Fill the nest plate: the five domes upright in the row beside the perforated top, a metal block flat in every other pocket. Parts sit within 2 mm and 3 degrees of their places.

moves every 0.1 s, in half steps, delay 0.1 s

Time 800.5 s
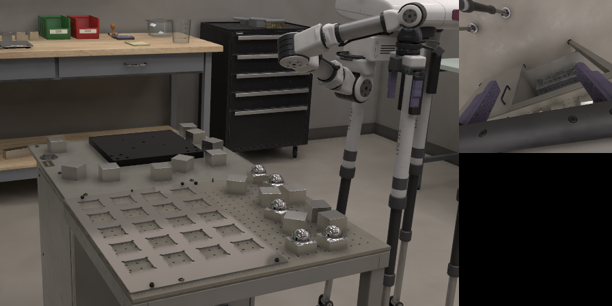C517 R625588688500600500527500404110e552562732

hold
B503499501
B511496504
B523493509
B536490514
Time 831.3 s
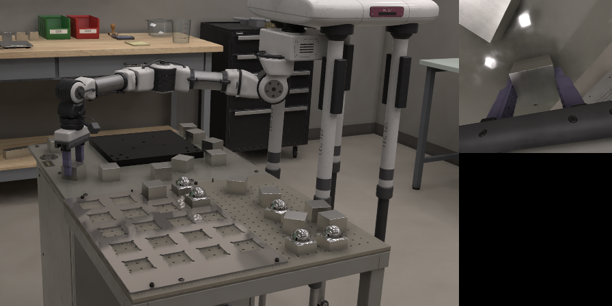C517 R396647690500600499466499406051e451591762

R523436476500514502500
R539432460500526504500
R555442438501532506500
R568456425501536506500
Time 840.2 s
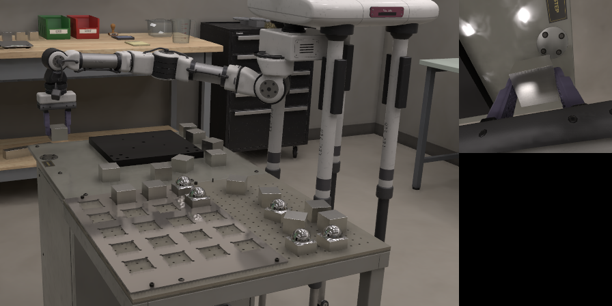C517 R375631737497600500411497455051e452584786

R548484392504500504500
R548492392501500506500
R546496394501500506500
R546496394502500504500
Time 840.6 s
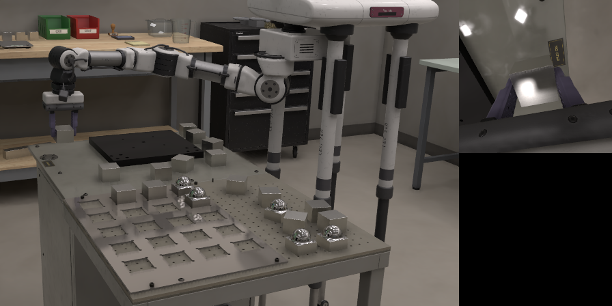C517 R383629718493600501411495455051e452581778

R546498394502498504500
R540498408502498504500
R534498427500500504500
R523498452
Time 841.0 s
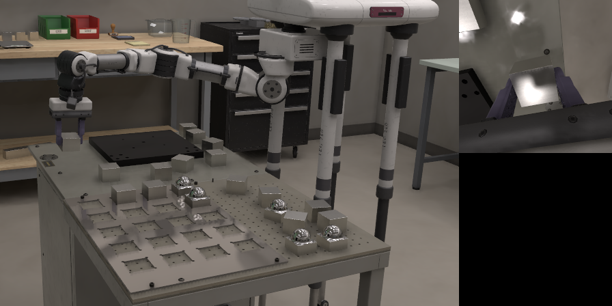C517 R392629698491600503411493455051e452581767

R513498471500500502500
R505498487
hold
hold
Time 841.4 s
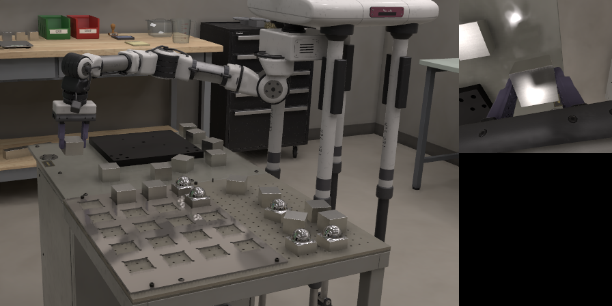C517 R395630692489599503411492455051e453580764

hold
R500498500
B499501500
B499504500
B498509500
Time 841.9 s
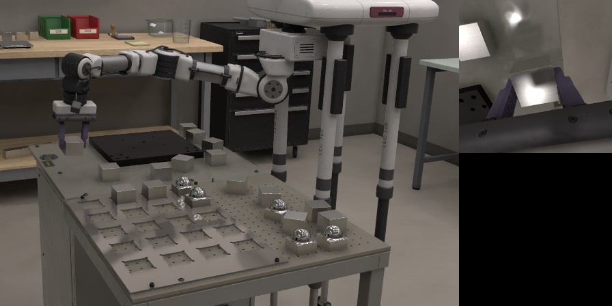C517 R396629692490599502411492455051e453580764

B497515500
B496520500
B496524499
B495527499
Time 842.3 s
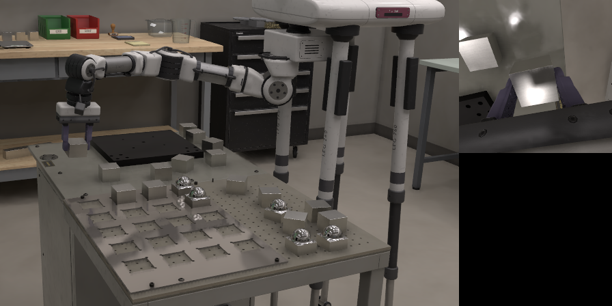C517 R401629685490599502411492455051e458580758

B494531499
B493535500
B492539500
B492541500
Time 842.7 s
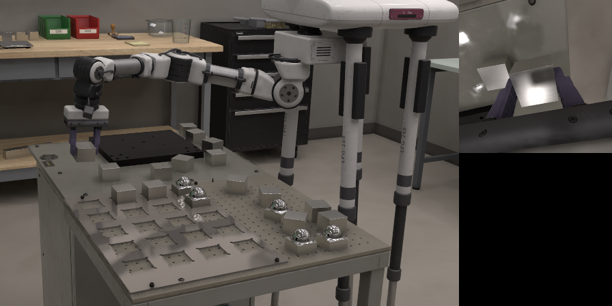C517 R409630675490599502411492455051e466580747

B492543499
B491544499
B491545499
B491546499
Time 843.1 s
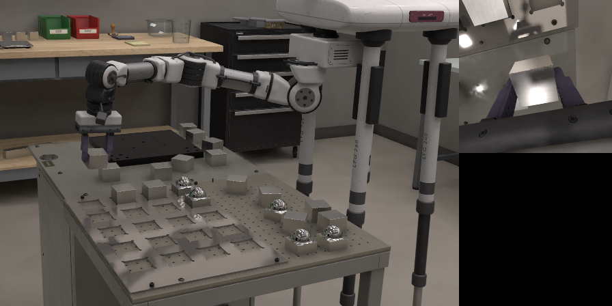C517 R420630661490599502411492455051e478580733

B491546499
B491545499
B491544500
B492542500
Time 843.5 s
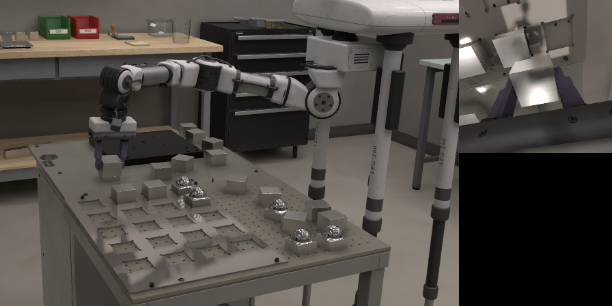C517 R433629645490599502411492456051e489580718

B492540500
B493537499
B494534499
B494531499
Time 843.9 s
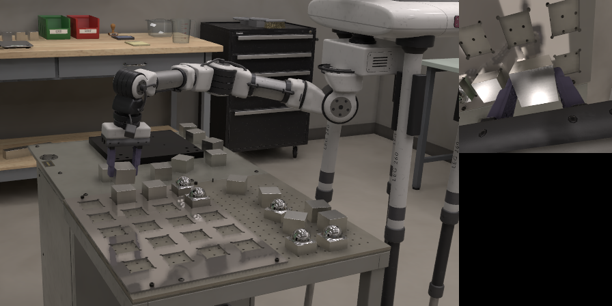C517 R442629633489599503411492456051e499580706

B495527500
B495522500
B497517500
B497513500
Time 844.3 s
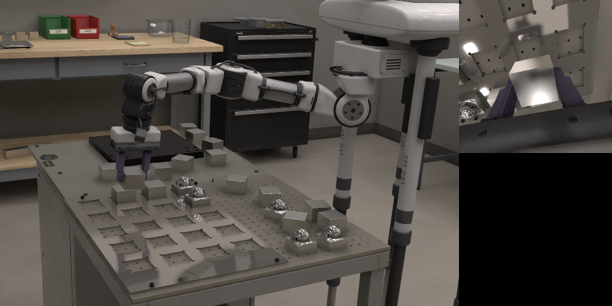C517 R447629626489599503411492456051e505580698

B499508500
hold
hold
hold
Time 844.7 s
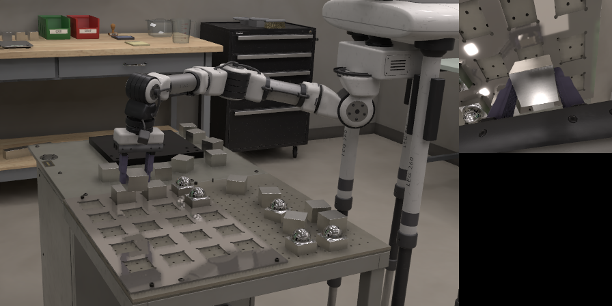C517 R448630625490599503411492456051e506580696

hold
hold
hold
R500502500
R500524502498500500500
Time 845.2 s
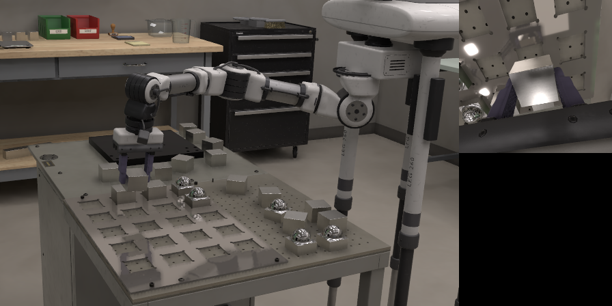C517 R448630625489599502411492456051e506581696

R500548504
R497562506498500502500
R500558502498500502500
R500544500
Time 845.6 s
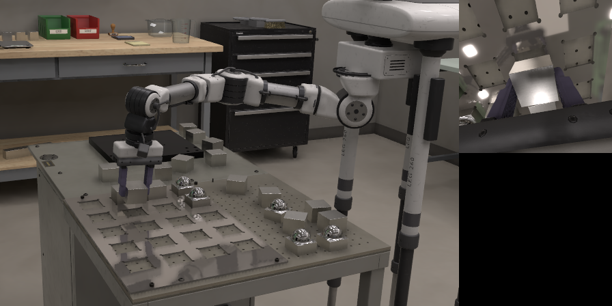C517 R448642625489599501411491456051e505586699

R500526500
R500516500
R502510500
R506506499
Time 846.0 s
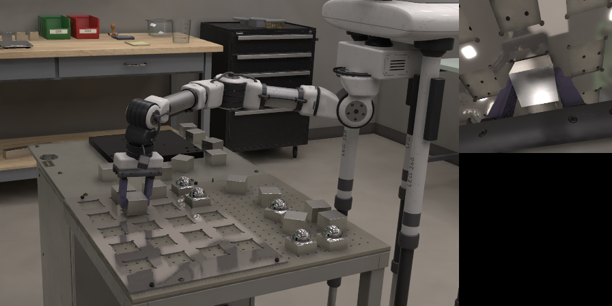C517 R448646625489599501411491456051e505588699

R508502497498500496500
R506504499495500487500
R502508498492500479515
R500508498494498483500
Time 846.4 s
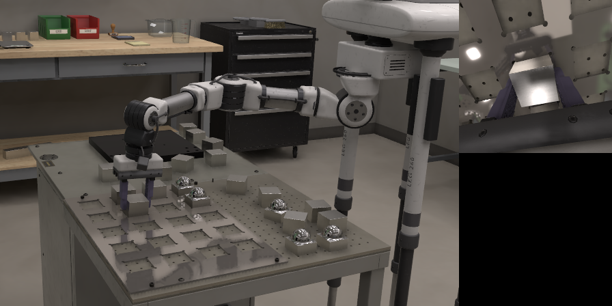C517 R448647626498600498410498456051e505590699

hold
hold
hold
hold
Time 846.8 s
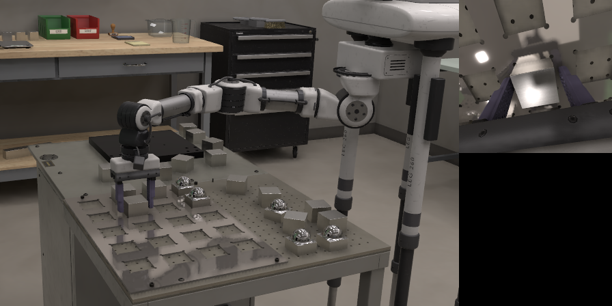C517 R448648625500600497411498455066e505591697

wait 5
R498500500
hold
hold
hold
R500478500
